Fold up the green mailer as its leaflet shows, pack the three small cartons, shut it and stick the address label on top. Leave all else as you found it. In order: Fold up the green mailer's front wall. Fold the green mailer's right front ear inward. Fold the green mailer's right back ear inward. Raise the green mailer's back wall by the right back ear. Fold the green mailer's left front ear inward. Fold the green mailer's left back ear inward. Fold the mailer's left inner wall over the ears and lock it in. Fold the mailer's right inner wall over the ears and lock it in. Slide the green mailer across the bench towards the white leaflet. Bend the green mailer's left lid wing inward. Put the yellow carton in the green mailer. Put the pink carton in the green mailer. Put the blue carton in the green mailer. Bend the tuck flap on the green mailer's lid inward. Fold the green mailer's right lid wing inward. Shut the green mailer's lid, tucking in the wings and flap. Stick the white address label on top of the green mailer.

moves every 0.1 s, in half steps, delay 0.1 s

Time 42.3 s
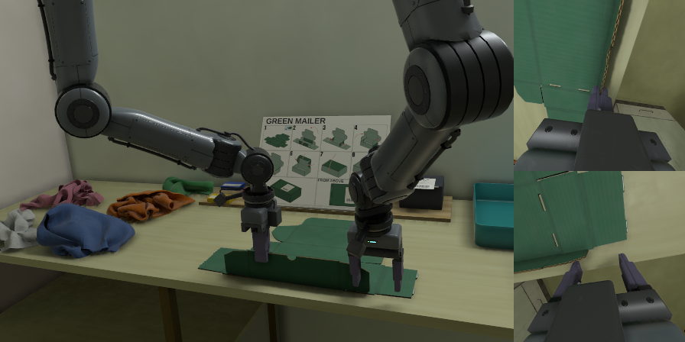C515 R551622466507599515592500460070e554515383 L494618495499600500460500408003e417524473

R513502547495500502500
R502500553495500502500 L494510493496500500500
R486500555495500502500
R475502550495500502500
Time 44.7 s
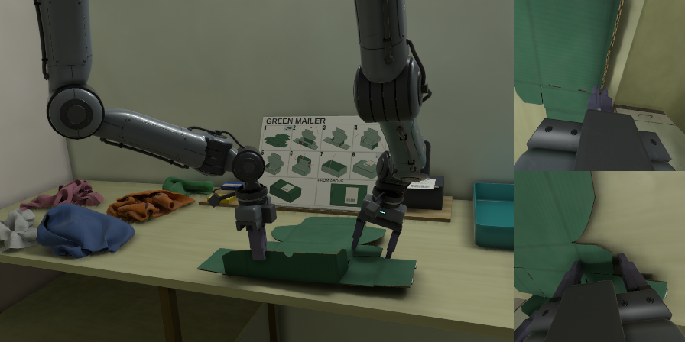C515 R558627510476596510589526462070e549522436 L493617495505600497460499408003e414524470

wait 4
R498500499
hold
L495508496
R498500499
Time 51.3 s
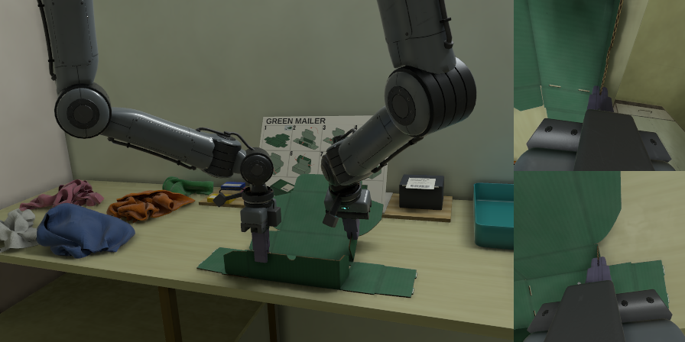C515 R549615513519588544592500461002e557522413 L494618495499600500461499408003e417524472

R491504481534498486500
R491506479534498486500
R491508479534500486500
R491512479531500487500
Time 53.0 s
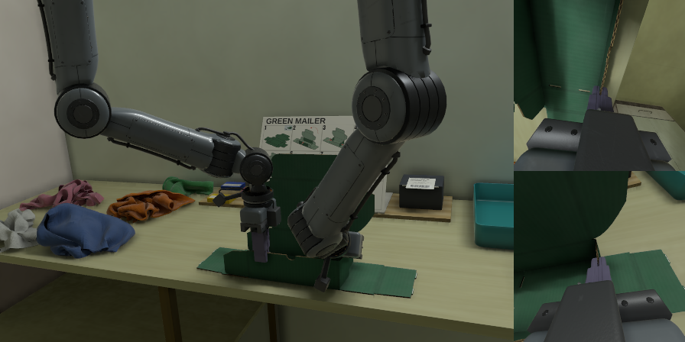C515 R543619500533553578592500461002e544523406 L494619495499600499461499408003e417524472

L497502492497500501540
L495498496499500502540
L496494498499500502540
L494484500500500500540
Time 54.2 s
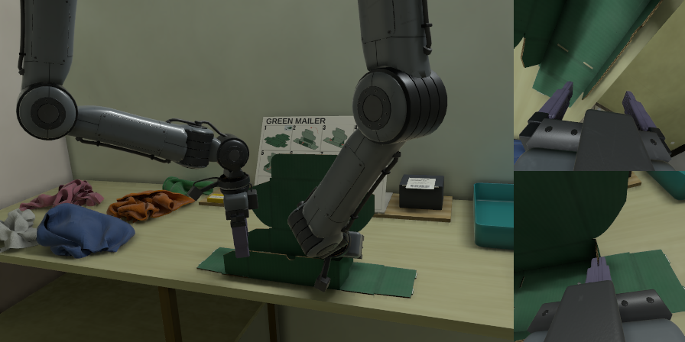C515 R543619500533553578592500461002e545523406 L482610497504600502510502401094e403522460

L450502505503430493500
L452500506506430492500
L451500508506430492500
L451502508505430493500
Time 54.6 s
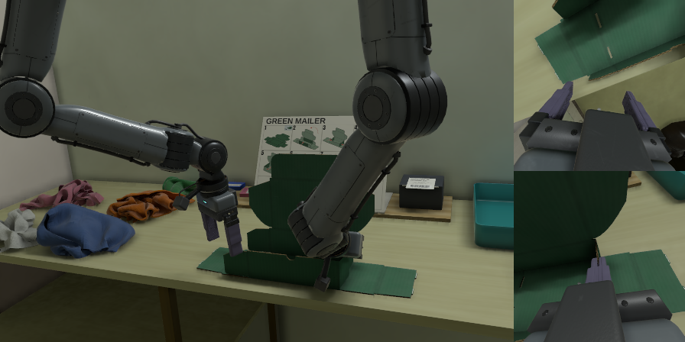C515 R543619500533553578592500461002e545523406 L472610499508599509561502420094e398518449

L453508504505434493500
L465530500504454495500
L479550498501474498500
L490552498
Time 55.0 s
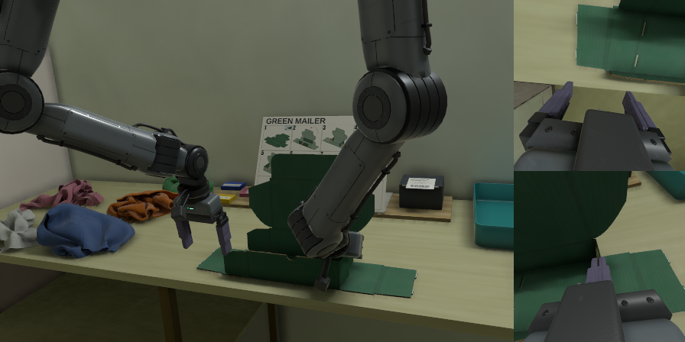C515 R543619500533553578592500461002e545523406 L463613500507599515590500456094e399516439

L495542496500498500500
L498522495
L498506495
hold
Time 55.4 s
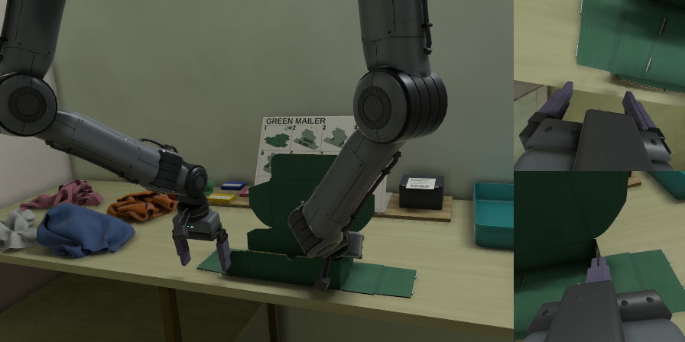C515 R543619500533553578592500461002e545523406 L462622500507599516592500461094e403517439

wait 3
L497500497
L495502496
hold
hold
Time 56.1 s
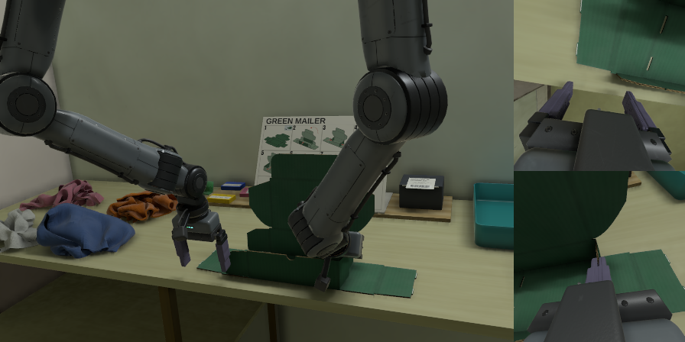C515 R543619500533553578592500461002e545523406 L461622499507599516592500461094e403517439

hold
L499500517
L504500536
R497522492 L509498545497500501500
L513500542
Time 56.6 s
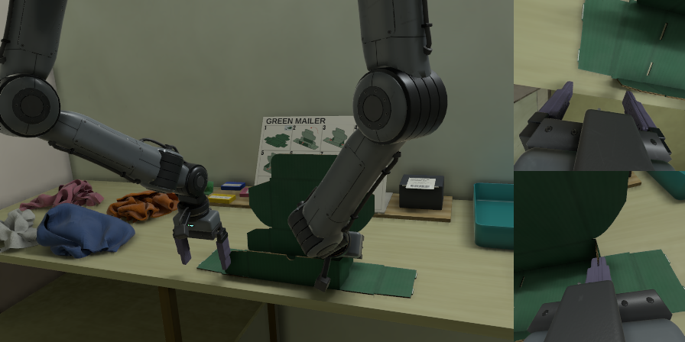C515 R543619500533553578592500461002e545523406 L462622504507599516592500461094e404518441

L524500541495500502500
L535500536495500502500
L547500526495500502500
L553500514495500502500
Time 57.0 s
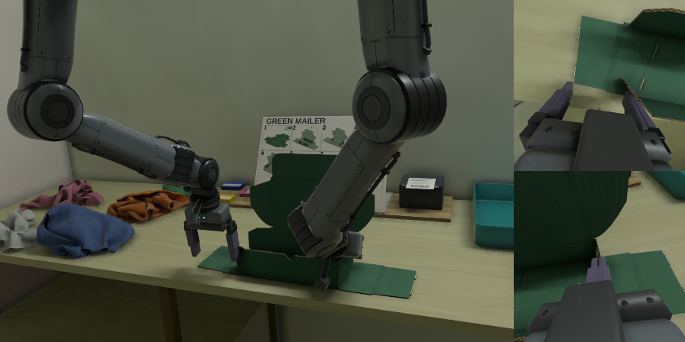C515 R543619500533553578592501460002e544523406 L467622513505599512592500461094e411521449

L551500502495500502500
L543500490495500502500
R497522492 L538500481495500502500
L532500475495498502500
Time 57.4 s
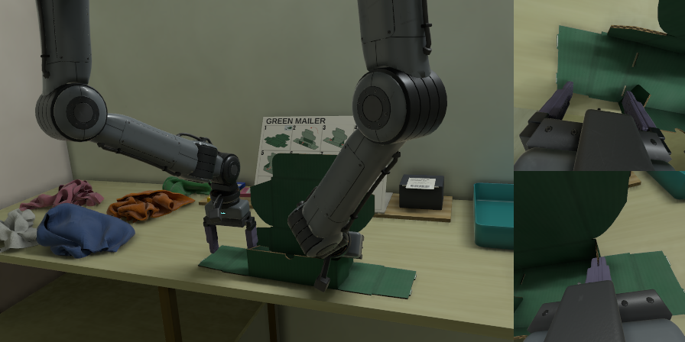C515 R543619500533553578592500460002e545523406 L478622514504600508592500460094e419523454

L526500470495498502500
L520502467
L512502466
L507498473
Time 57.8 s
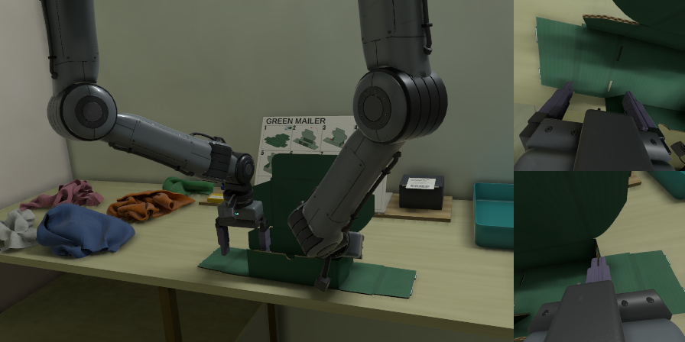C515 R543619500533553578592500461002e545523406 L485622509502600505592500461094e422524455

L512486518505500498500
L515476563511502494500
L492480577511500489500
L459494567508500486500
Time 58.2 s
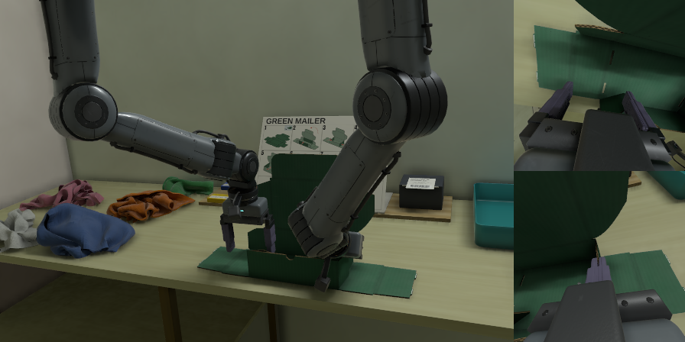C515 R543619500533553578592500461002e545523406 L488619512505599510592500461094e422524456

L432504554504500484500
L418510546503500484500
L417514543501498483500
L426516547501498483500
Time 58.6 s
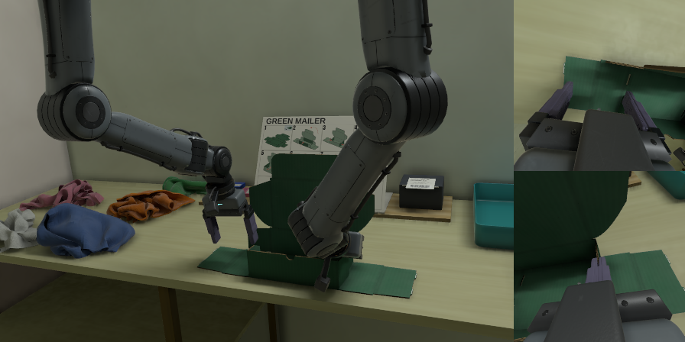C515 R543619500533553578592500461002e545523406 L475619526516598514592491461094e419523453

L465516561502500486500
L509514576501500487500
L539512573502498490500
L547512554500498494500
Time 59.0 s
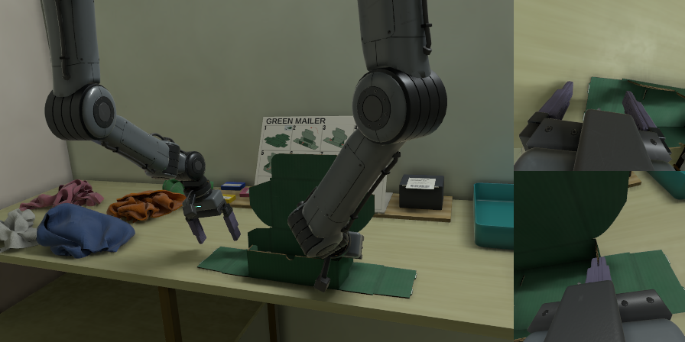C515 R543619500533553578592500461002e545523406 L468622539527595514590480461094e422524460

L543512520502500496500
L535508493
L510506472
L485500470
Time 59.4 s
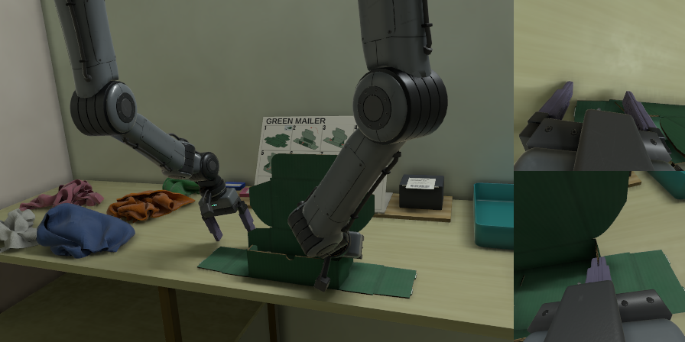C515 R543619500533553578592500461002e545523406 L478624546530594516589477461094e428524469

L474500463
L477500456502500501500
L489498450507500505500
L501494446509500510500
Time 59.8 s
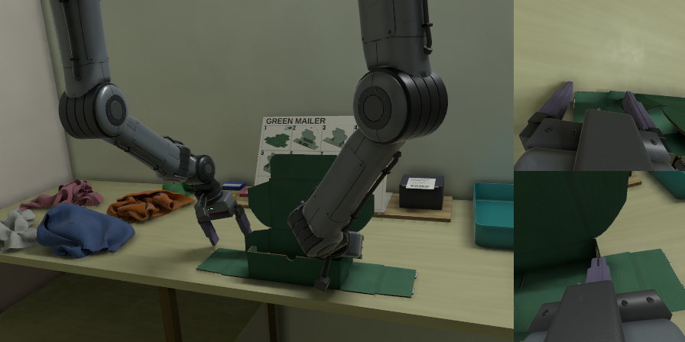C515 R543619500533554578592500461002e545523406 L474624538530594516590478462094e424524461

L515492448509498515500
L526492453511500515500
L533492462511500515500
L535492469511500515500
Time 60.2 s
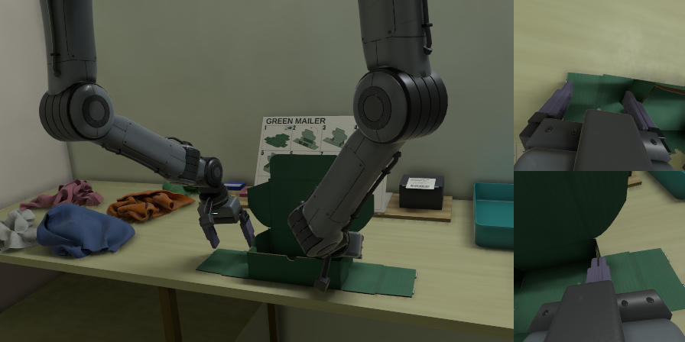C515 R543619500533554578592500461002e545523406 L477622528521595524591489461094e421523451

L535494478508500512500
L533498484506500507500
L536500491504500502500
L539500499503502499500
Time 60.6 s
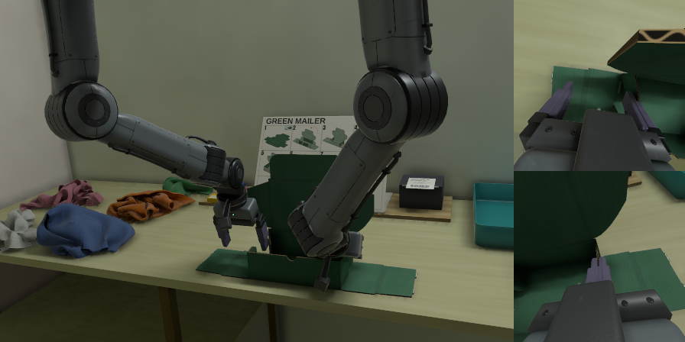C515 R543619500533554578592500461002e545523406 L485621523513595530592500461094e424523451

L537500509
L531502513501500498500
L520500509
L506500500500500500500
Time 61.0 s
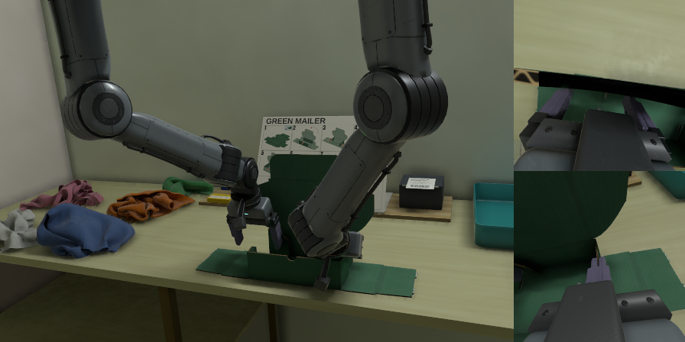C515 R543619500533554578592500461002e545523406 L493621524514594531592500461094e430523454

hold
hold
L495486487497500501472
L490472472495500502500
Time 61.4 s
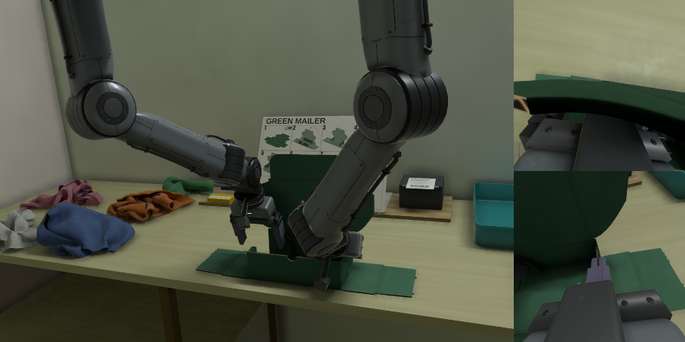C515 R543619500533554578592500461002e545523406 L494621525514594531592500461094e430523455

L487460460492500503500
L478454458492500503500
L453462478492500503500
L425478503491500505500
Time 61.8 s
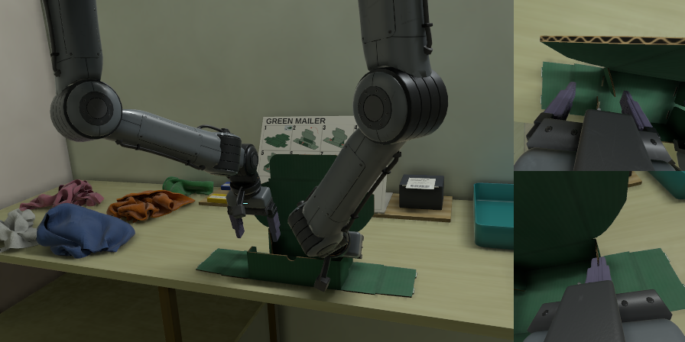C515 R543619500533554578592500461002e545523406 L492613518512596527592500460077e425523448

R499522491491500505500 L410488523491500505500
R499522491494500510500 L407494530492500503500
R501522492494500510500 L405504529492500503500
R501522492494500510500 L406514532490498504500
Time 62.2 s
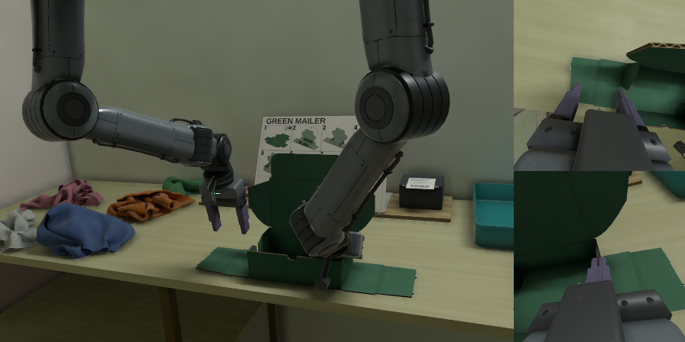C515 R543619500532554578592503461002e546523405 L474609521509597521592500460066e416521445

R499522491494500510500 L410524534487498505500
R499522491494500510500 L416532534487500505500
R499522491 L426540527489500506500
R499522493493500506500 L441546523491500505500
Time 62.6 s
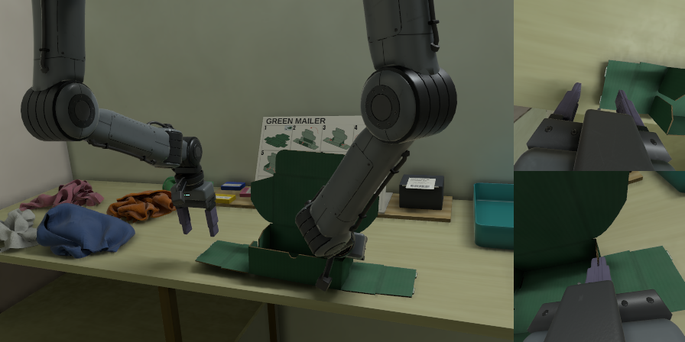C515 R544619500529554579592508461002e547523404 L454614529506599512592499461066e417522447

L466550514
R497522492 L488552503
L499544497
L501532498
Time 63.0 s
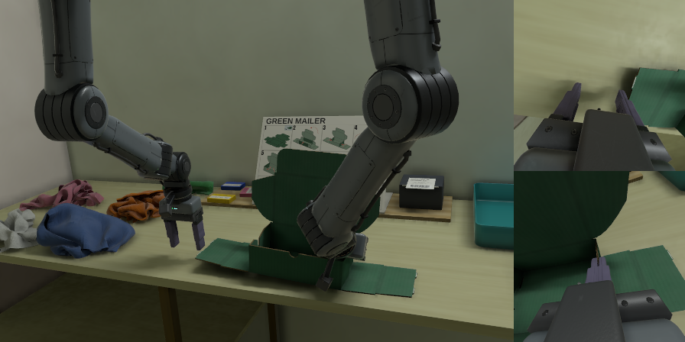C515 R544619500528554579592509461002e547523404 L446625532504600508592500461066e419523454

L499518497
hold
hold
L504500486500498500500
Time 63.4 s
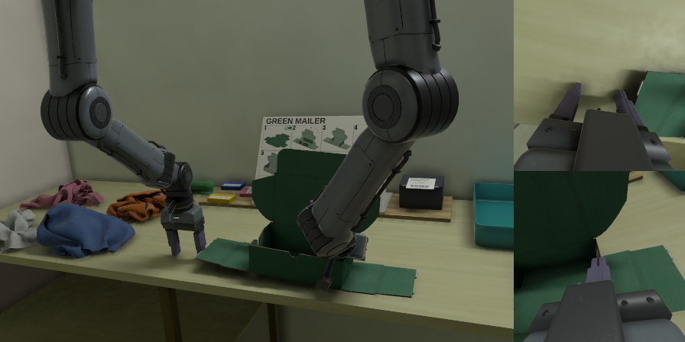C515 R544619500528554579592509461002e547523404 L446629532504600508592500461066e420524457

L509498478500496500500
L510494480
L508488490
L510480491
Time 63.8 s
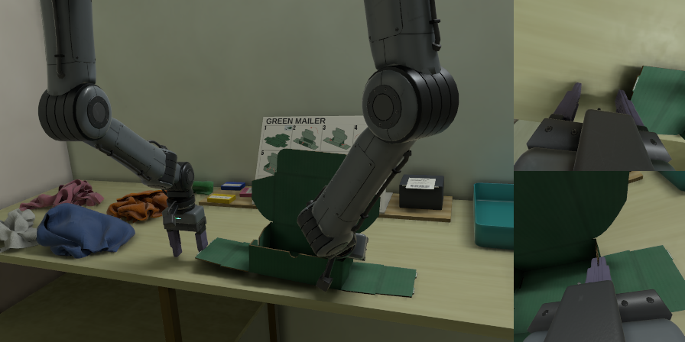C515 R544619500528554579592509461002e547523404 L448628530503600509593500463066e420523454

L511468494
L514454493503500497500
L518446493510500496500
R497522492490500502500 L525442493516500494500
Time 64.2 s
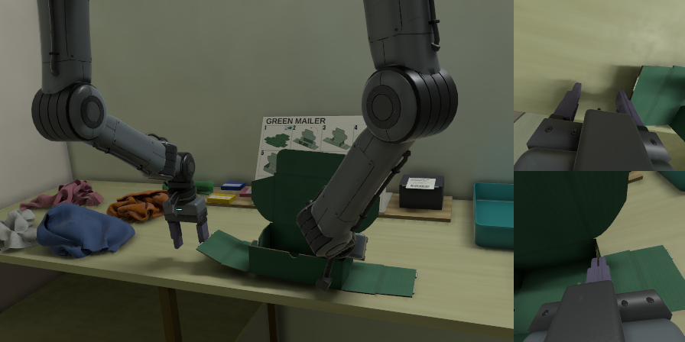C515 R544619500529554579592508461002e547523404 L450621529504599510593500462066e418523450

L530440491520500493500
R496522494490500498500 L539446490524500490500
R494522493487500495500 L547458487524500489500
R494522493487500495500 L553468483524500489500
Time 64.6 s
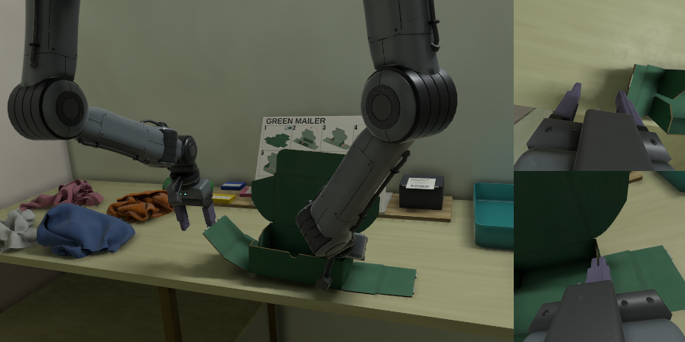C515 R544619500529554579592508461002e547523405 L455610528508597522593500463066e414519440

R494522493487500495500 L558472481525500491500
L563476479525500491500
L565478480524500490500
L566484478524500490500
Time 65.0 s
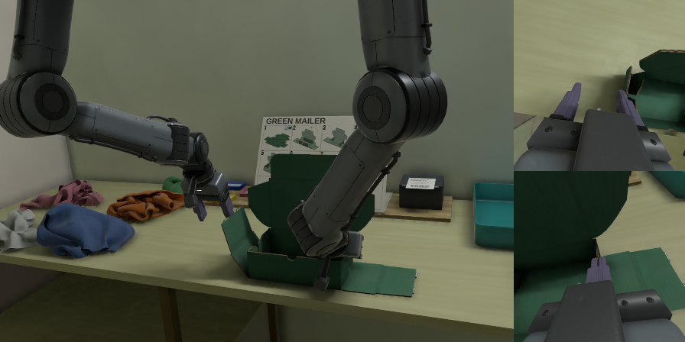C515 R543619500533554577592500460002e544523406 L470602524517589542593500463066e413517433

L564494477521500491500
L556502480518500493500
L549512488516500492500
L539530495506500485500
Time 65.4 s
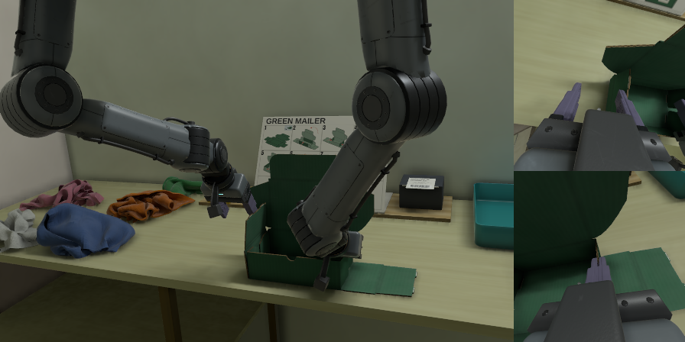C515 R543619500533554577592500460002e544523406 L484599519523580556593499463066e418515429

L536542498496502479500
L529544497490500476500
L527544498490500478500
L530540495
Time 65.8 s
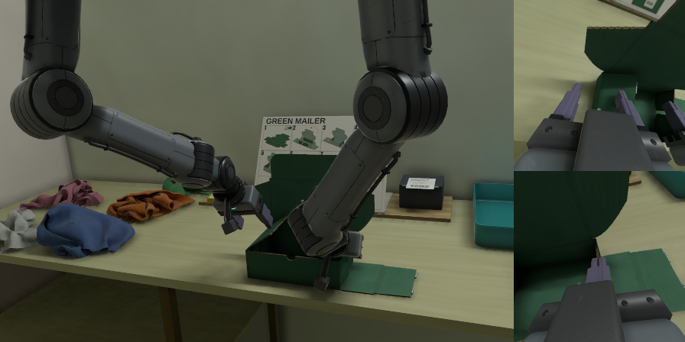C515 R543619500533554577592500460002e545523406 L492607518534576556592486463066e420517433

R499522493492498503500 L531538493500500500500
L517536496505500513500
L496534505509500521500
L485532509509500525500
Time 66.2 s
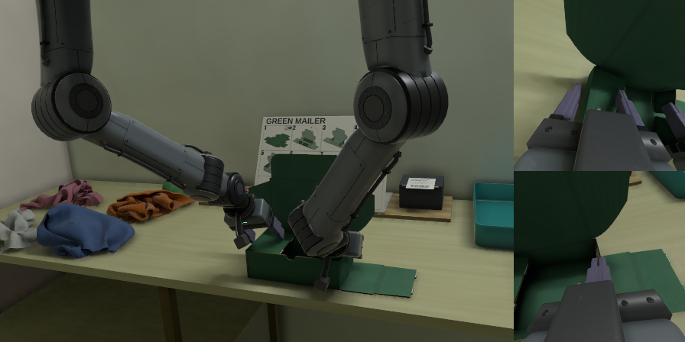C515 R543619500533554577592500461002e545523406 L498615518535576555592484463066e426519438

L482534506510500528500
L482534506511500526500e533506531
L484530506510498524500e528508538
L490518504506498516500e519506527
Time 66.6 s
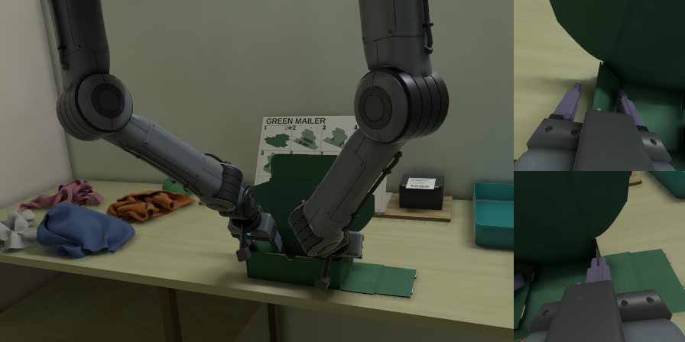C515 R543619500533554577592500461002e545523406 L495622520521576561592505462066e433521443

L493506501501500507500
hold
L496502498
hold
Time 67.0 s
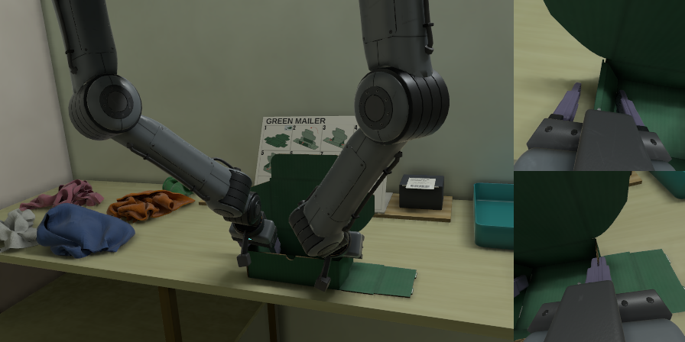C515 R543619500533554578592500461002e545523406 L494624520516576563592512463066e435522447

hold
L496500498500500500460
L496500498500500500460
L496502498500500500460
hold
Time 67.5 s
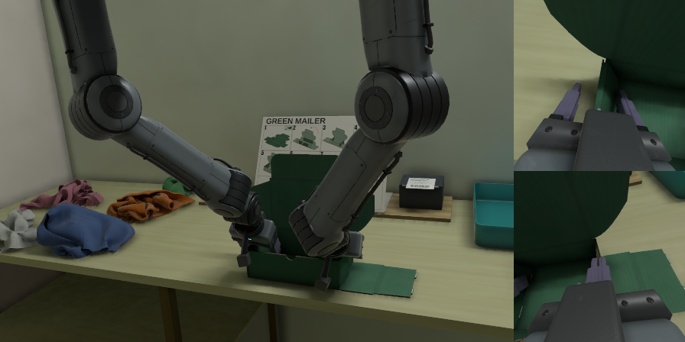C515 R543619500533554577592500461002e545523406 L494624520516576563592512463066e435522447

hold
L496500498499500502460
L486500503501498503460
hold
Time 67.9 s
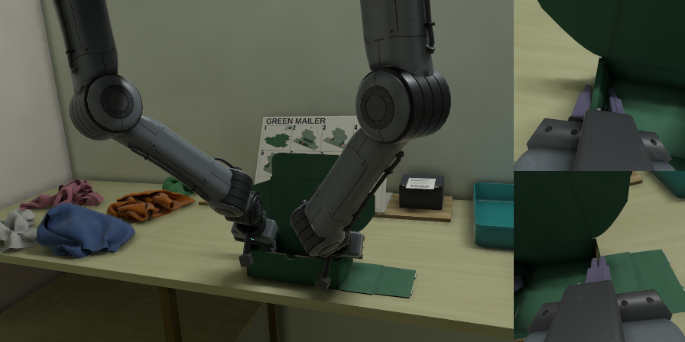C515 R543619500532554578592501461002e545523406 L495624520518576563592510462028e435521446

hold
hold
hold
hold
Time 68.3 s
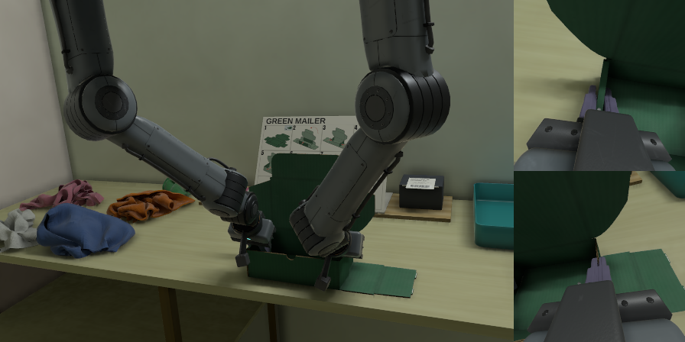C515 R543619500532554577592501461002e545523406 L494624520519576563592509461015e433522446

hold
R497520492493500501507 L496508500501496509507
L496512500
R497520492493502501500 L496514500
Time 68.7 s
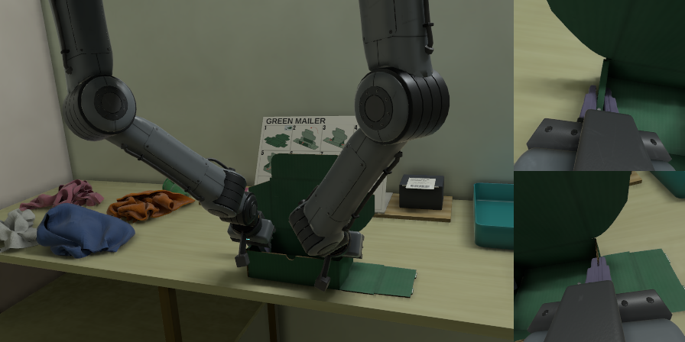C515 R543619500533555577592500461002e545523406 L494625520520576562592508461015e433522446

R497520492492504503500 L496516500502496510500e522502520
R496520494492506503500 L496520500e522502525
R494520493495508502500 L496524500e526504526
R494520493495508502507 L496528500
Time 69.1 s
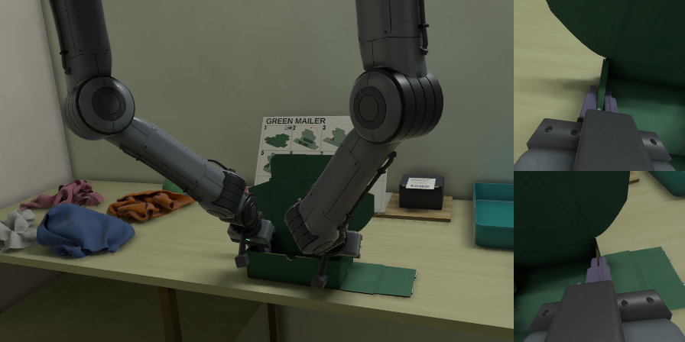C515 R543619500535555575590500457003e544523406 L494625520520576562592508461015e432522448

R494520493495508502500 L498528499500496504507
R497520492495506502500 L501524498498496495507
R497518492495504502500 L503520499498496488500
R498510495499502502500 L503514499499498487500
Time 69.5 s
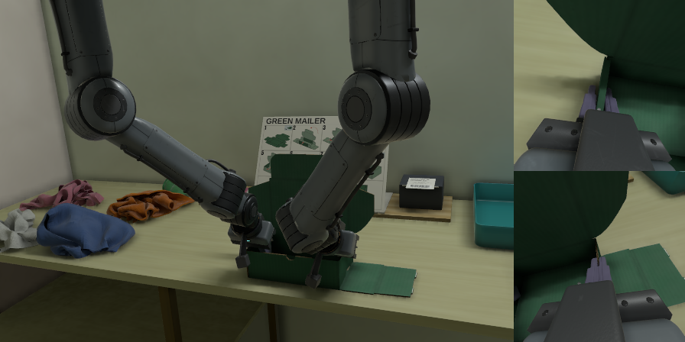C515 R542619500539555573588500452003e540524408 L494626520520578560592505462016e432522449

R501502498 L503508499502500490507
R502502496487500505500 L502502501
R500502496476500510500e531494489 L500496500
R499504497479500509500
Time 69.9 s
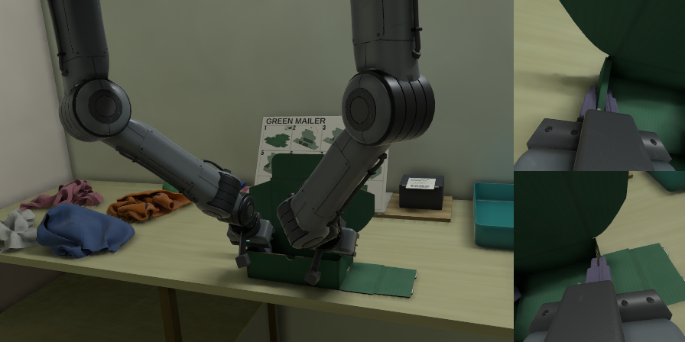C515 R543619500539560570588500452003e541524407 L495626520524578558593500462015e430523448

R498504499490500504507
R498504499
hold
hold
hold
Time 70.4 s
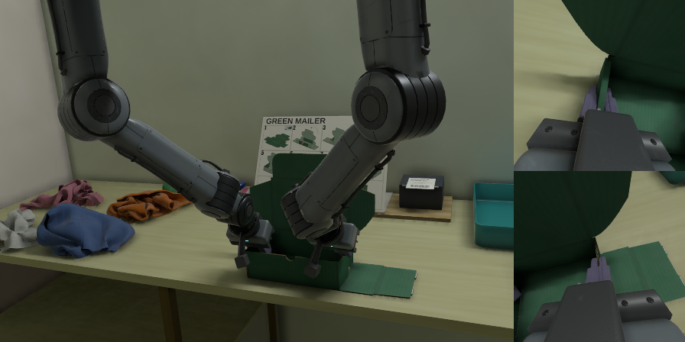C515 R542619500537566566587499452003e544523406 L495626520524577559593500462014e430522448

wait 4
L503500503
hold
hold
L501500503
hold
R498502499500500500540 L501500503503498499490
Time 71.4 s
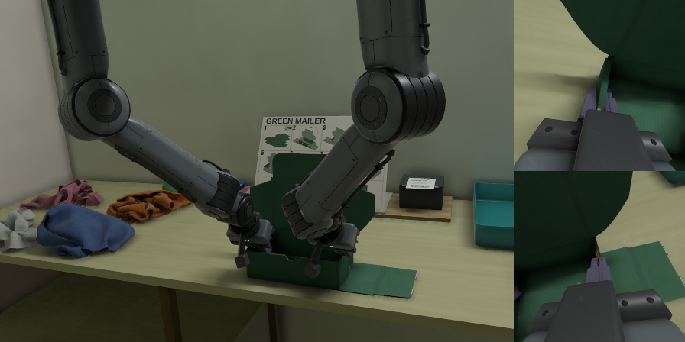C515 R542619500537566566587499451003e544523406 L495626520525577559592500462014e430522449

R498500499500500500540
R498498499497500501540
R500496500497498501540
R502496501500500500540 L500502500500498500500
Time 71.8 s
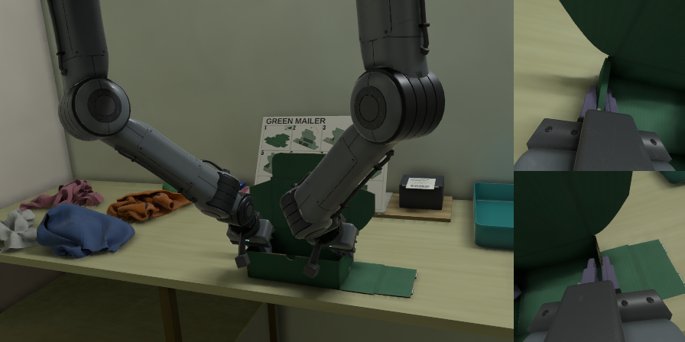C515 R542619500537566565587499451021e544523406 L495626520525577559593500462014e430522449

R502496501500500500538
R500494500
R501480492
R501466483
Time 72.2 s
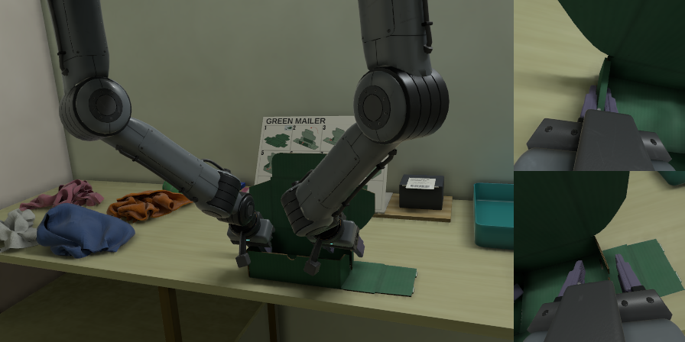C515 R542617500537566565588499452065e545523405 L495626520524577559593500462013e430522449

R514464471491498505500
R535468463484494508500
R556478461476492511500
R563492464470490515500
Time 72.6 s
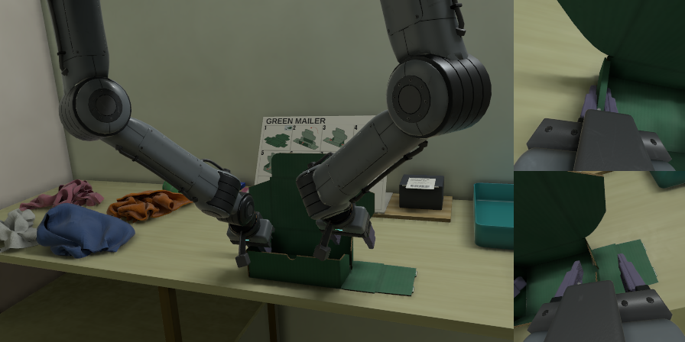C515 R547610493532573560589499454067e553519395 L495626520524577559593500462013e430522449

R569498466470490515500e586464476 L500500500501500498500
R568500461470490515500 L500500500500500494500
R570506462467492516500 L499500502499500493500
R574512464467494516500 L499500502497500492500
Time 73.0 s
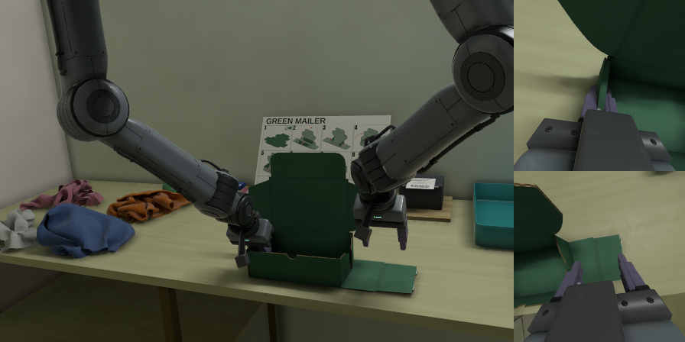C515 R562609484519589543592499461067e571512389 L495626520526577558593497462013e429522448

R579522466468498515500 L499500502499500493500
R581530467466500514500 L498500499499500493500
R575538471468500515500
R565546473471500512500 L498500499499500497500
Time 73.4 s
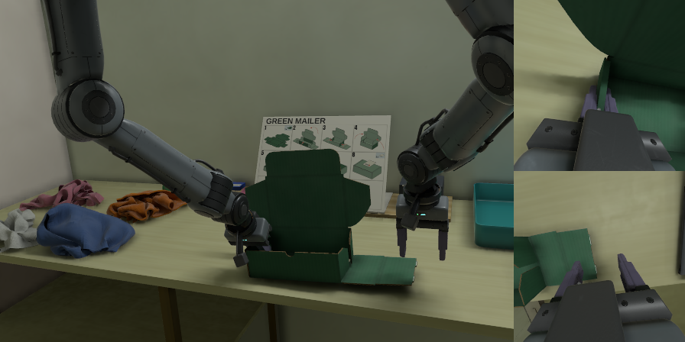C515 R578613478509597523593500463067e578509391 L495626520529577557592493463013e427522448

R537552483482500507500
R509554495492500503500 L499502502
R496550498
R497538501 L500500500
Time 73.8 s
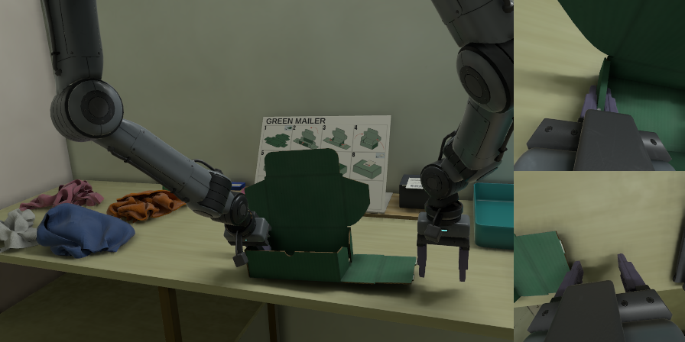C515 R586626474503600508593500463067e577513402 L495626520530577557592491463013e427522448

R499520502
hold
R500500500
hold
hold
